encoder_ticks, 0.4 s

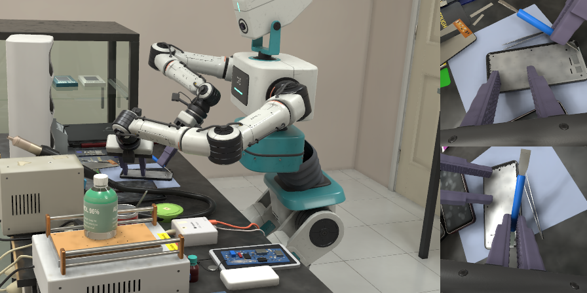R joints 99 13 -104 131 53 -84 155, 384 22 39, 57 18 -80, -37 -81 -45, 9. L joints 72 40 -75 86 115 -71 -65, 475 60 25, -16 -66 -73, -97 24 0, 42. Torso joints 206. Base. Camera 663 1941 646, -23 -94 -27, -97 22 5
3175,2195,863,3541,2645,1097,3813,9,2870,2505,1189,3032,3351,1237,1303,42,206,0,0,2048

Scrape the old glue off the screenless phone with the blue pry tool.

3175,2201,858,3546,2648,1095,3808,0,2867,2503,1183,3029,3342,1237,1301,42,205,0,0,2048
